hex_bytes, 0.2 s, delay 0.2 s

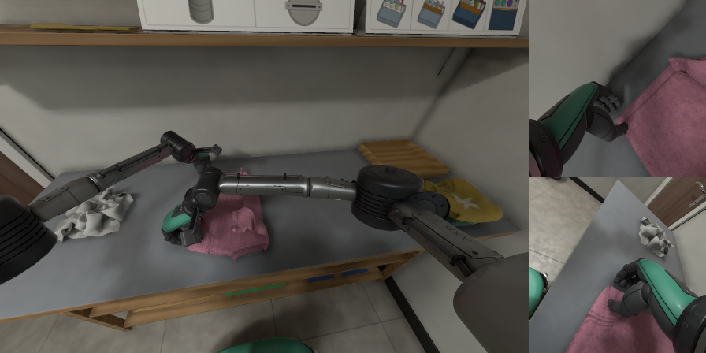R -199 462 239, 6 100 0, -100 6 1, 35, tips 15 22 124, 21 72 125, 4 72 125, -12 72 122, -27 74 109. L -220 466 511, -1 100 -3, 0 -3 -100, 35, tips 15 -22 124, 21 -71 125, 4 -72 125, -13 -72 121, -28 -74 109. Base. Head -9 34. Camera 1281, 1 68 74, 100 -2 0

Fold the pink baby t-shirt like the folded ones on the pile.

800800800800800800A15800800800800800800800800800800800800800800800800800800800800800A35800800800800800800800800800800800800800800800800800800800800
